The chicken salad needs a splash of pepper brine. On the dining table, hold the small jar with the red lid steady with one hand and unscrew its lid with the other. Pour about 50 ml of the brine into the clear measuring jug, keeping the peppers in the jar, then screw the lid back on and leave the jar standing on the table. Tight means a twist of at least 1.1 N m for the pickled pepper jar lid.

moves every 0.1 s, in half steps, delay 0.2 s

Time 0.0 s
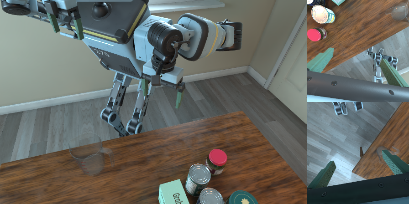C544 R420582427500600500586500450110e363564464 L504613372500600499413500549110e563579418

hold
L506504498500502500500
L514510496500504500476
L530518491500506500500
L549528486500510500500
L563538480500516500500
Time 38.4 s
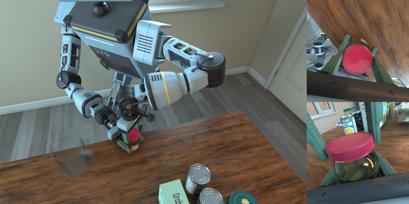C544 R480686375573520434433500426071e386665466 L475673380500600500450500413066e548600397

hold
L498500498500500500500
hold
hold
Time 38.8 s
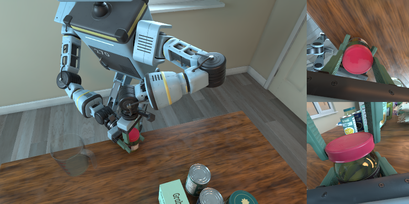C544 R480686375573520434433500426071e386665466 L475673380500600500450500413066e549600397

L500500500498502502500
L500502500498514502500
L498504498500528500500
L498506498500548500500
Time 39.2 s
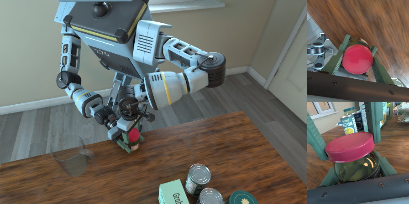C544 R480686375573520434433500426071e386665466 L475673380500600500449500414066e549600397

L500506500500566500500
L500504500500576500500
L502504502502580500500
L504506502502580498500
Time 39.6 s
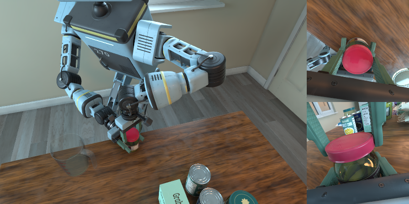C544 R480686375573520434433501426071e386665466 L475673380499600499423498436066e548599397

L504506502502578496500
L504506502502576494500
L506506502502570492500
L506506502502558490500
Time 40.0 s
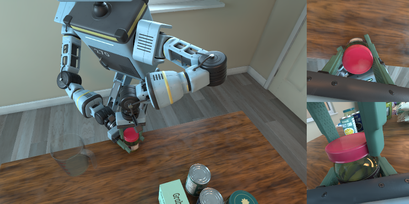C544 R480686375573519434432502426071e386666466 L474673380496600498401496490066e550599398

L506506502502548490500
L506506500500540490500
L506506500498534492500
L506506500498528492500
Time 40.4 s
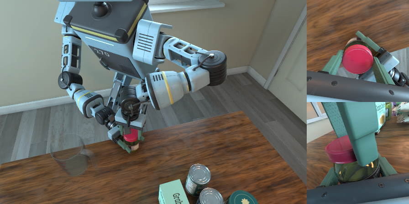C544 R480686375572518433432502427071e387667467 L474674380496600501405496532066e549598397

L506506500498522492500
L506506500498516492500
L506506500498512492500
L506508500498512492500
